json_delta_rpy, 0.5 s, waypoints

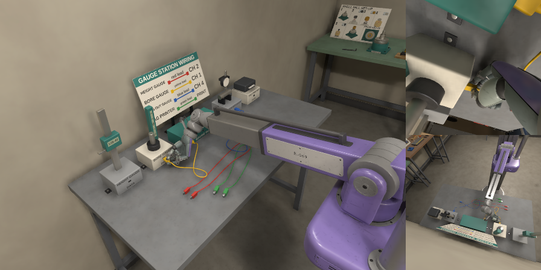R 818 80 899, 27 95 -13, -16 -9 -98, 3, tips 10 53 117, 21 71 123, 3 71 125, -8 25 74, -19 28 73. Base. Camera 19 686 1720, 56 -59 -58, -76 -65 -6

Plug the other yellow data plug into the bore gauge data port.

{"arm": {"position": {"x": 7.0, "y": 0.0, "z": 2.2}, "rotation": {"roll": 0.1, "pitch": -0.6, "yaw": -0.4}, "grip": 0.00, "thumb": {"thumb_x": 18.1, "thumb_y": 15.1, "thumb_z": -9.7}, "index": {"index_x": -0.2, "index_y": -10.6, "index_z": -1.7}, "middle": {"middle_x": 2.0, "middle_y": -15.9, "middle_z": -4.7}, "ring": {"ring_x": 0.1, "ring_y": 0.4, "ring_z": 2.3}, "little": {"little_x": 2.6, "little_y": 0.5, "little_z": -1.0}}, "base": {"forward": 0.3, "left": -0.1, "turn_left": 0.0}}
